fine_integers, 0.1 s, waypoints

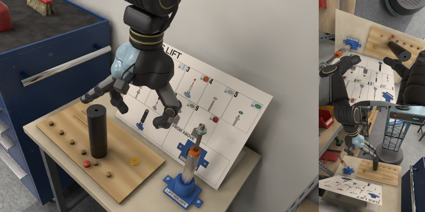R 708 -223 1005, 1 0 -100, -35 94 0, 64, tips 0 -45 169, 30 125 157, 0 43 172, -30 123 159. Camera 414 -522 1393, 58 49 -65, 71 -69 11
70778,-22256,100472,-5565,30831,-37,6407,0,-4455,16922,3034,12454,15719,0,4281,17157,-3034,12289,15868

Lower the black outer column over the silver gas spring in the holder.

68198,-12612,98915,-5585,30854,59,6390,0,-4478,16975,3034,12350,15773,0,4213,17181,-3034,12542,15621
